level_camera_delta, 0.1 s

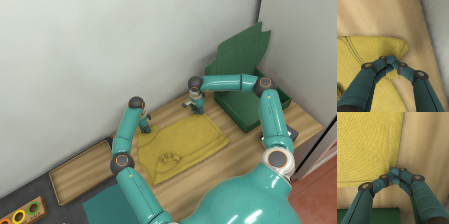R -15 1171 758, -1 100 0, -53 -1 85, 0, tips 0 -5 144, 12 3 146, -12 4 146. L -284 1166 670, -1 100 1, 0 -1 100, 0, tips 0 7 145, 12 -2 146, -12 -4 146. Base. Camera 1189, -12 83 54, 99 15 0

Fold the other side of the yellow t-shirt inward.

R503493496503500503500t500526483i500478487m500478487 L505482491503493502500t500472482i500522487m500522487 B500500500
